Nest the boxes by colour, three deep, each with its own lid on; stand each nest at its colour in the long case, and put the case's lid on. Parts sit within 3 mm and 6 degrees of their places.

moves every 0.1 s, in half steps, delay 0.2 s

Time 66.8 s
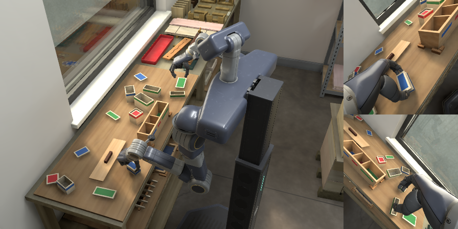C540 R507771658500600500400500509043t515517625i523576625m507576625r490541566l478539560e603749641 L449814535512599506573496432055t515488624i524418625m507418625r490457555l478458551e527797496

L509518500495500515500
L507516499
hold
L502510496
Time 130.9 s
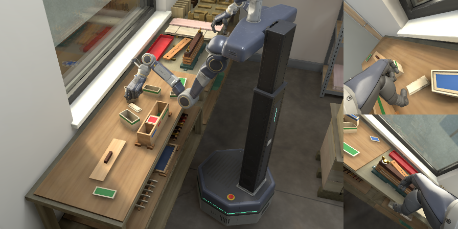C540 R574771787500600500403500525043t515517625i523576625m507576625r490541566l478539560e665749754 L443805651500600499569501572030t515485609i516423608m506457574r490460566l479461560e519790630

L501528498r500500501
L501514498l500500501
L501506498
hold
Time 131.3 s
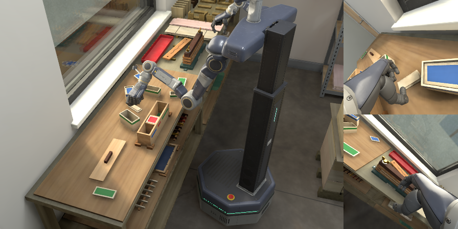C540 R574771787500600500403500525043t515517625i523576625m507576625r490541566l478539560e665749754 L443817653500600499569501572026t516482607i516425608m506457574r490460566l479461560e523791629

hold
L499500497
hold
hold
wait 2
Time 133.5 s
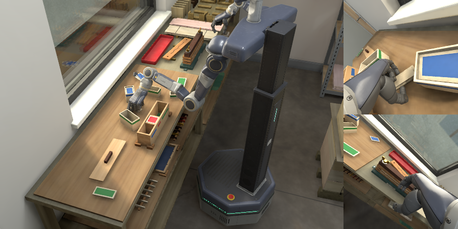C540 R574771787500600500403500525043t515517625i523576625m507576625r490541566l478539560e665749754 L443827652499600500569501572021t516479606i517430607m506457574r490460566l478461560e526793628

Lt500498499i500503499m500500497r500500497l500500498
Ll501500497
Lt501496499i501504499m500500497r500500497
L502502496m500500497r500500497l501499497
hold
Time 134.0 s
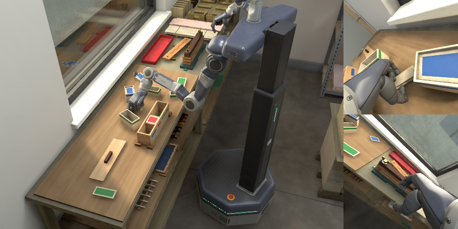C540 R574771787500600500403500525043t515517625i523576625m507576625r490541566l478539560e665749754 L443827652499600500569501572020t516478606i517431607m506456572r490460564l479461557e526793628

Lm500500497r500500497l500500498
Lm500500497r500499497l500500498
hold
Lt499498499m500500497l500499498
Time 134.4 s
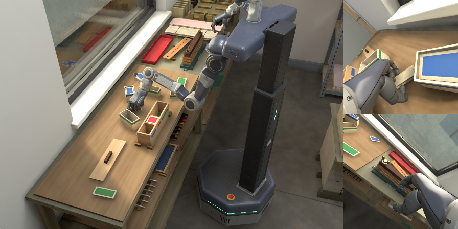C540 R574771787500600500403500525043t515517625i523576625m507576625r490541566l478539560e665749754 L443827652499600500569501572019t517478606i518430607m506456568r490460560l479460555e526793628

hold
Lm500499498r500499499
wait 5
L501494498
L501486498
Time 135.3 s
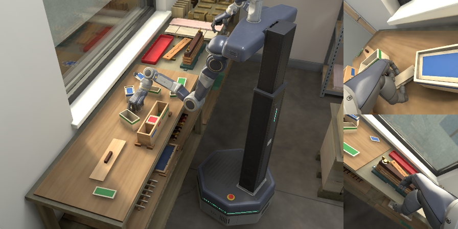C540 R574771787500600500403500525043t515517625i523576625m507576625r490541566l478539560e665749754 L443827652499600500569501572020t517478606i517430607m506455564r490459558l478459552e526793628

L499488497
hold
hold
L501498498
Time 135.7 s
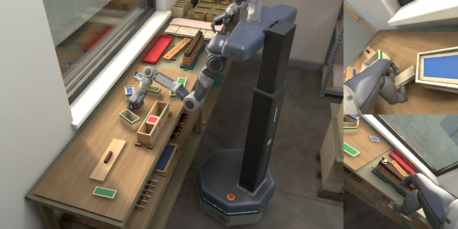C540 R574771787500600500403500525043t515517625i523576625m507576625r490541566l478539560e665749754 L443825652500600499569501572020t517478606i517430607m506455564r490459558l478459552e526793628

R497498496t500496500i500504500m500505500 L501494498
R481498484t500494500i500506500m500507500 L501478498e488496496
R461498471 L501456498
R440500459500502500500 L502432496500502500500
R425500449 L504416497500504500500
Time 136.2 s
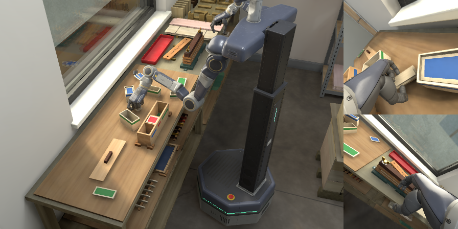C540 R572771786500600500403500525050t515514625i523580625m507580625r490541566l478539560e664749755 L443823652500600500569501572020t517478606i517430607m506455564r490459558l478459552e525792628

R415498442500502500500t500499500e443484543 L505406498500506500500
R412498440502504501500e431482544 L508402497500510500500
R412498440e419484542 L513400497500518500500
R412498440500502500500e411484538 L519408498499524497500
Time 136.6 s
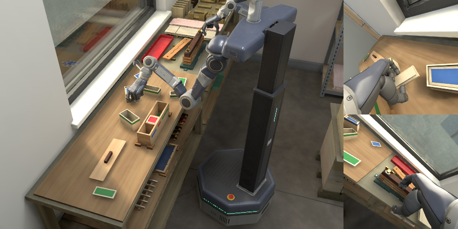C540 R556771775501600500404501527055t515512625i523582625m507582625r490541566l478539560e654747763 L444805652499600500571501570020t517478606i517430607m506455564r490459558l478459552e520790629

R412498440499504502500e402482531 L521430499499530497500
R411500442e399484523 L519454498500534500500
R412500440500502500500e394486516 L517472497500534500500
R412498440500504500500e391486508 L517482497500534500500
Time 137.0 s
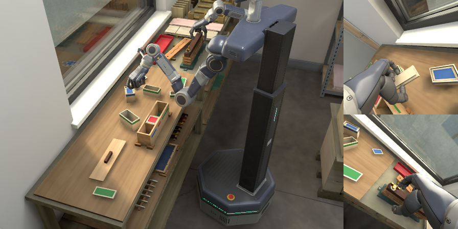C540 R536771762501600500404501529056t515511625i523582625m507582625r490541566l478539560e634743771 L448786652500600499583501556020t517478606i517430607m506455564r490459558l478459552e514787630

R412500440e394486498 L519488498500536500500
R412504440501502503500e396488488 L519494498501536498500
R412508440501502503500e398490480 L521498499503534499500
R413512441e401496470 L519498498502534501500
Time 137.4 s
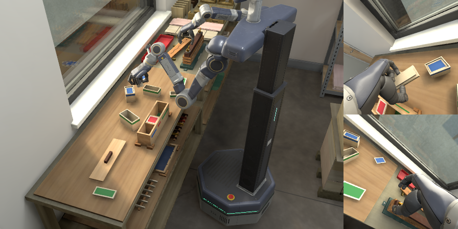C540 R516771749501600500405501531056t515511625i523582625m507582625r490541566l478539560e610740773 L451781652499600499595501532020t517478606i517430607m506455564r490459558l478459552e516788627

R421520447500502500500e415498469 L519498498500534500500
R433530455 L521498499500534500500
R455536469501502503500 L521500499500536500500
R478534482499502502500 L521498499500534500500
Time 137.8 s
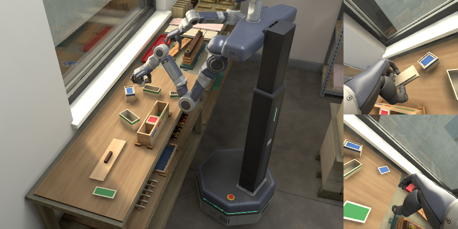C540 R497774737501600500405501533056t515511625i523582625m507583625r490541566l478539560e589738767 L455781652500600500600500506020t517478606i517430607m506455564r490459558l478459552e519790623

R491518491493504501500 L520498501501532498500
R495500493484506501500 L518498500500530500500
R491492487475508501500 L513498500500524500500
R488490483469512500500 L511498501503516499500
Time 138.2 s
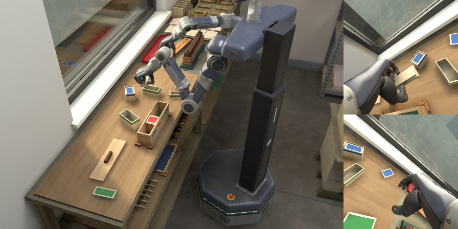C540 R489781732501600498406501535056t515511625i523582625m507583625r490541566l478539560e582741763 L459781652500600500598500479020t517478606i517430607m506455564r490459558l478459552e522792621

R487490482467512499500 L506498505507504495500
R487492482467512499500 L506498510510496489500
R487492482465514498500 L504496518517492484500
R487492482465514498500e493510492 L505494525524488479500
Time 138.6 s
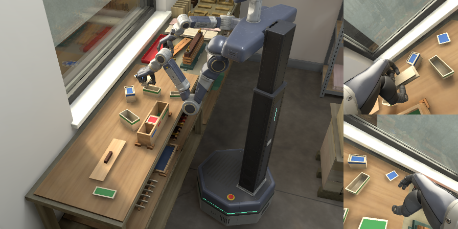C540 R486779727500597476409510541056t515511625i523582625m507583625r490541566l478539560e581744761 L461781653502600502594499467020t517478606i517430607m506455564r490459558l478459552e523792620

R487492482467514499500 L507494526525486477500
R489492481467512499500 L507494526525486477500
R489492481465512498500 L507494526525486477500
R488492480467514499500 L505494525525486477500
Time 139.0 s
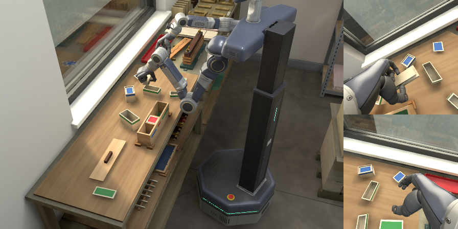C540 R483777723498587452414523546056t515511625i523582625m507583625r490541566l478539560e580747759 L462780658516597519596490474020t517478606i517430607m506455564r490459558l478459552e520791623

R488492480467514499500 L505494525526488479500
R488494480465512498500 L507496526526488479500
R489494481465512498500 L509496527525486477500
R489494481467514499500 L507496526525486477500
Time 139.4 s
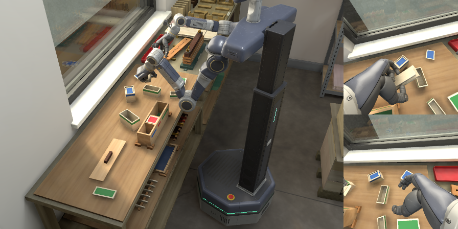C540 R479775717493572431419536546056t515511625i523582625m507583625r490541566l478539560e579752756 L464779665529587539595477481020t517478606i517430607m506455564r490459558l478459552e518790625

R488494479467514499500 L507496526525488477500
R489494477466514501500 L507498526525488477500
R488494479466514501500e503522486 L509498527525486477500
R488494479465512498500e501520485 L509498527525486477500
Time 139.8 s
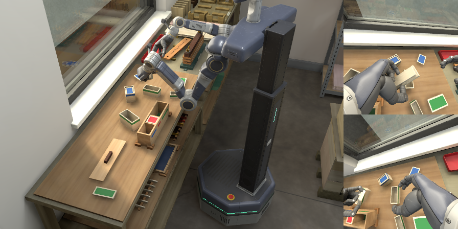C540 R476773712486551415424550543056t515511625i523582625m507583625r490541566l478539560e579757753 L465777672538572558592464484020t517478606i517430607m506455564r490459558l478459552e520790628

R488496479465512498500e500524482 L509496527526486479500
R488496479467514499500 L509498527526486479500
R489494477467514499500 L511498528525488477500
R491494478467512499500 L511498528525488477500
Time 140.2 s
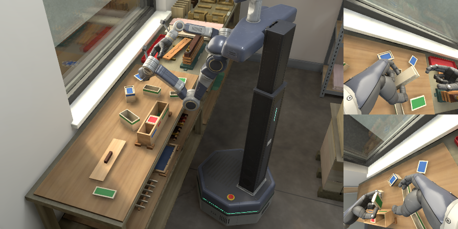C540 R472771707477528407429561535056t515511625i523582625m507583625r490541566l478539560e579763750 L467776679542551575586451485020t517478606i517430607m506455564r490459558l478459552e524792629

R493496483473510500500 L511496528525486477500
R496496487480508499500 L511498528525486477500
R498496490489504499500 L511498528526488479500
R500498496496502500500 L511498528524488479500
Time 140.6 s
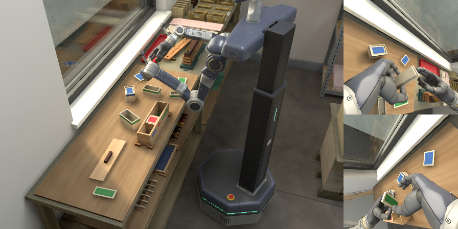C540 R469770703469505405432569526056t515511625i523582625m507583625r490541566l478539560e580768745 L468775685541528587577439483020t517478606i517430607m506455564r490459558l478459552e530794630

L509498522521490481500
L507500517515492488500
L504500509508494493500
L504498504504498497500
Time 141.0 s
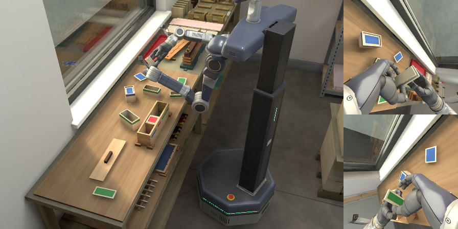C540 R468769701467500406433571524056t515511625i523582625m507583625r490541566l478539560e580770744 L470774692536505593569431477020t517478606i517430607m506455564r490459558l478459552e536796629

hold
L503498499500500500500
hold
hold
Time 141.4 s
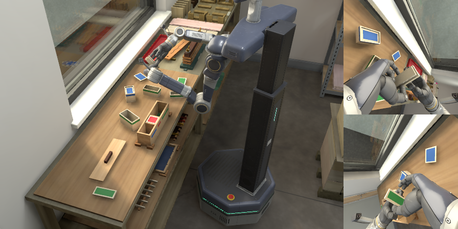C540 R468769701467500406433571524056t515511625i523582625m507583625r490541566l478539560e581770744 L470774693533500594567429476020t517478606i517430607m506455564r490459558l478459552e538796628

hold
hold
R504498502
L504498502
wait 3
R496498485t500501500i500499500m500499500
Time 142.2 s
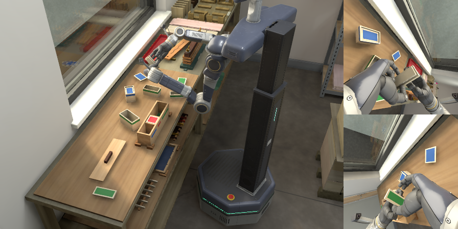C540 R469769702467501406433571524056t515511625i523582625m507583625r490541566l478539560e581770744 L470774693533500594567429476020t517478606i517430607m506455564r490459558l478459552e538796628

R492496471t500507499i500497500m500497499r500500499l500500499
R490498470t500503500m500497500r500500501l501500500
R494498477t500505500i500497500m500497500r500499500
R496498485t501512498i500493499m499493499r500500498l500500498
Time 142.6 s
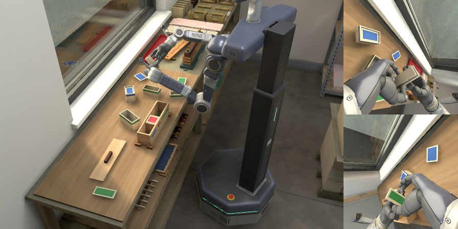C540 R467769699467500406433571524053t515513624i523581625m507581625r490541566l478539560e579770743 L471774693533500594567429476020t517478606i517430607m506455564r490459558l478459552e538796628

R499498488t500502500i500499500m500499500r499500500l500499500 L503498499
Rt500497500m500500501r500500501l500500501
Rt499494501m500502501l500500501
hold
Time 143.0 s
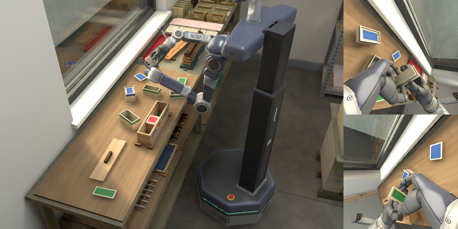C540 R466769695467500406433571524039t516521624i523575625m506576624r490540565l479539558e578769742 L470774693533500594567429476020t517477606i517430607m506455564r490459558l478459552e538796628

Rt500499500
Rt500505500i500496500m500496500
Rt500511500i500489500m500489500
Rt500506499i500498500m500497499r500500499
Rt500499500i500498500m500498500r500501500
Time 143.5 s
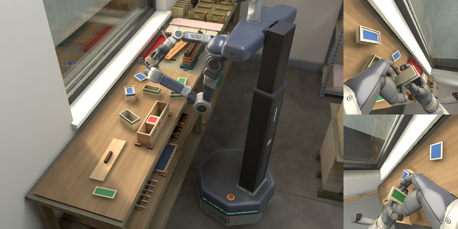C540 R466769695467501406433571524045t515517624i523577625m506577625r490540566l478539560e578769742 L470774693533500594567429476020t517477606i517430607m506455564r490459558l478459552e538796628

Rt500504499i500498499m500497499
Rt501513498i500492499m500492499r500500498l500500498
R503498499t502521495i499490498m500489497r500500497l501500497
Rt502521495i499490498
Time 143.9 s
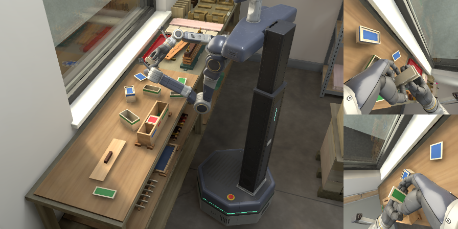C540 R466769695467501406433571524035t515521624i523572625m506571625r490541566l478539559e578769742 L470774693533500594567429476020t517477606i517430607m506455564r490459558l478459552e538796628

Rt502522494m499489496r500500497l501501497
Ri499490498r500500497 Lt500499500r500499499
Rl500500498
Rr500500497l500500498
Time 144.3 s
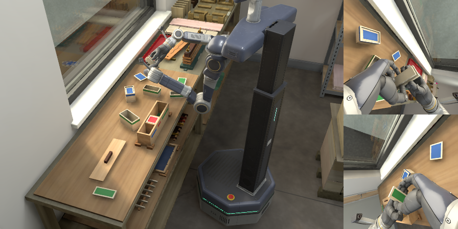C540 R466769695467501406433571524031t515523624i524570625m506570625r490541563l479539556e578769742 L470774693533500594567429476020t517477606i517430607m506455564r490459558l478459552e538796628

hold
Rr500501497l500501498 Li500504499
Lt500499500i500501500
Lt500501500i500499500
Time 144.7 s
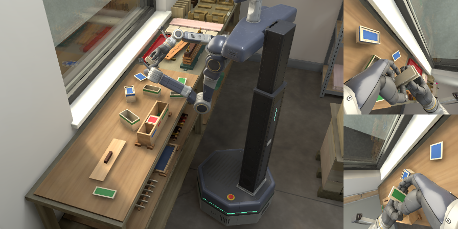C540 R466769695467500406433571524031t515523624i524570625m506570625r490540559l479540553e578769742 L470774693533500594567429476020t517478607i517430607m506455564r490458557l478459552e538796628

Rr499501499l500501499 Lt500502500i500498500
Lt500504500i500497499
Lt499505500i500496500
Rr500501499 Li499495500m500501504r500501504l500502502
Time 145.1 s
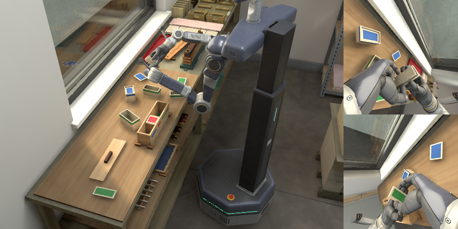C540 R466769695467501406433571524031t515523624i524570625m506570625r490542557l478541552e578769742 L470774693533500594567429476023t517480607i517428608m506455564r490458557l478459552e538796628

Li499497500m500500506l501502503
Lm500500506l501501506
Lm500500506r500500502
Rt501521494i499489497 Lr500500502l500500503
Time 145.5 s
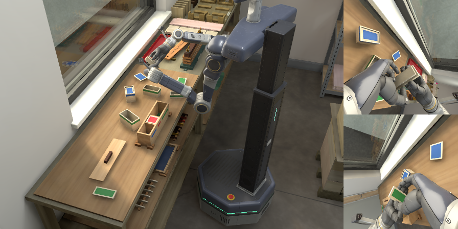C540 R466769695467501406433571524031t515523624i524570625m506570625r490543556l478542551e578769742 L470774693533500594567429476029t516484607i516423607m506456569r490459561l479461555e538796628

Ll500500502
Lm500500501r500500502
L501498498
L497498487r500500502
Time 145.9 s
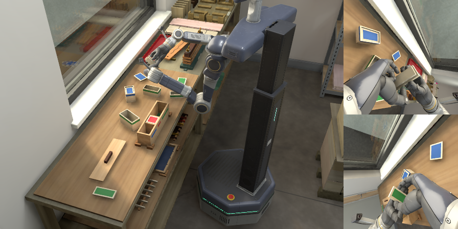C540 R466769695467501406433571524031t515523624i524570625m506570625r490543556l478542551e578769742 L470774693533500594567429476029t516484607i516423607m506456574r490459563l479461559e538796628

L493500474
R506500505506496501500 L489500459r500501501
R510500512515494501500 L485498450499500502500r500501501
R514500521524492501500 L488498461492504507500
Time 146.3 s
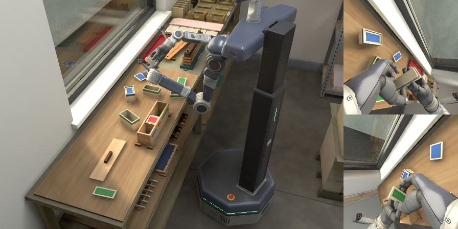C540 R466769695467501406433570524031t515523624i524570625m506570625r490543556l478542551e578769742 L469774689533500594567429476029t516484607i516423607m506456574r490459565l479461560e538796628

R519502525530488502500e496470525 L494498477484508514500
R519504530535486502500 L497498483480510517500
R520502528535486502500 L499498484480512517500
R519502525535486502500 L498498481478512521500
